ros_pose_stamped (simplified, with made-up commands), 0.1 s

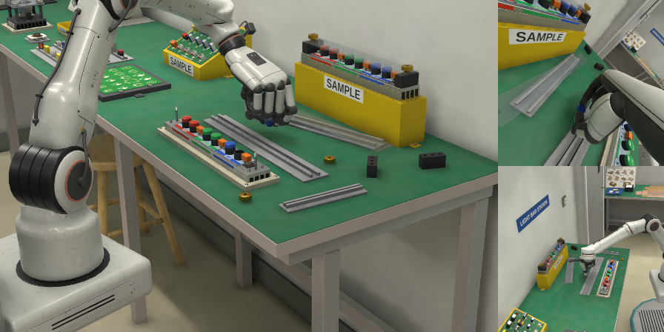R 671 51 28, 0 -4 -100, 10 -99 4, 6, tips 25 46 154, 25 85 156, 9 61 96, -14 58 85, -30 58 77. Base. Camera -604 -1176 688, 64 66 -39, 71 -71 -3
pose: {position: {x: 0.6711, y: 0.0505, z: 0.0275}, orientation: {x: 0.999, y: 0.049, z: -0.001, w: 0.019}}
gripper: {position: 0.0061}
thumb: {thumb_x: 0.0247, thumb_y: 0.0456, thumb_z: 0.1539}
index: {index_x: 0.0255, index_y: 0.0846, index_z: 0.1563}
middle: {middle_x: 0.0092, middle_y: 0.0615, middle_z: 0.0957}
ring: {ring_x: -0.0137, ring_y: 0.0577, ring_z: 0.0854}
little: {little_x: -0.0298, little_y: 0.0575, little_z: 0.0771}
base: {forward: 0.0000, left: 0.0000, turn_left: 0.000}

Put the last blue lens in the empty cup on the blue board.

pose: {position: {x: 0.6425, y: 0.0363, z: 0.0448}, orientation: {x: 0.992, y: 0.128, z: 0.001, w: 0.015}}
gripper: {position: 0.0000}
thumb: {thumb_x: 0.0253, thumb_y: 0.0512, thumb_z: 0.1519}
index: {index_x: 0.0264, index_y: 0.0792, index_z: 0.1541}
middle: {middle_x: 0.0092, middle_y: 0.0615, middle_z: 0.0925}
ring: {ring_x: -0.0137, ring_y: 0.0584, ring_z: 0.0825}
little: {little_x: -0.0298, little_y: 0.0580, little_z: 0.0759}
base: {forward: 0.0001, left: 0.0000, turn_left: 0.000}
